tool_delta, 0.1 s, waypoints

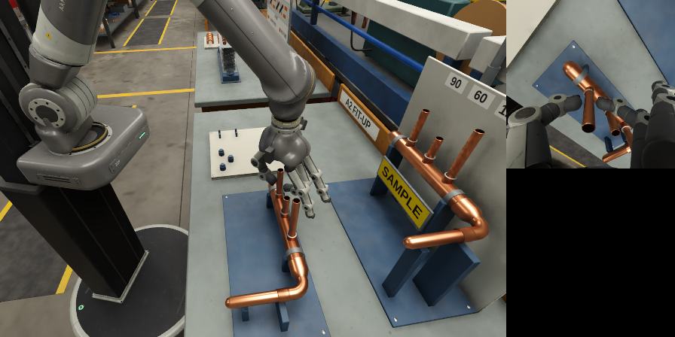R 65 476 476, 0 100 0, 80 0 -60, 22, tips 0 -26 158, 30 110 168, 0 19 160, -30 100 174. Camera 587, -1 66 75, 100 1 0

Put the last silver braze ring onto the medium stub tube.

R492490441500500500547t500475516i500513490m500529517r500522486
